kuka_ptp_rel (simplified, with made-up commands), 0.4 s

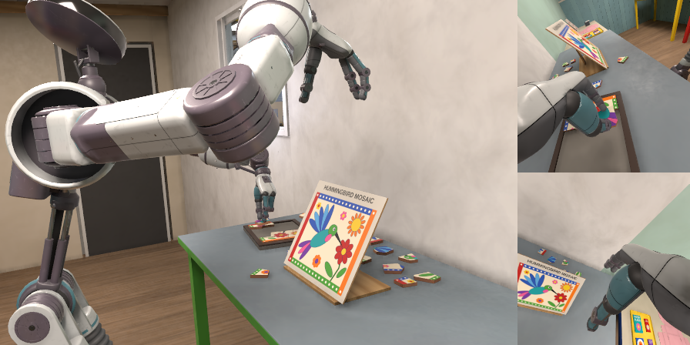R joints 107 54 -56 113 -107 101 -129, 648 -243 547, 0 0 -100, 100 0 0, 119, tips 21 -14 152, 30 130 154, 6 130 155. L joints 83 68 -83 91 121 -65 -64, 603 376 96, -18 -6 -98, -22 97 -2, 11, tips 20 -37 153, 24 -80 155, 9 -56 79. Torso joints 531. Base. Camera 221 -1223 538, 23 96 -16, 97 -24 -6

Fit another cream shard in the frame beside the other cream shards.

R: PTP_REL {A1 -0.15, A2 0.03, A3 -0.06, A4 0.07, A5 -0.02, A6 -0.06, A7 0.05}
L: PTP_REL {A1 0.19, A2 -5.97, A3 0.73, A4 -17.25, A5 2.57, A6 -12.52, A7 -15.19}
L: GRIP(0.0)
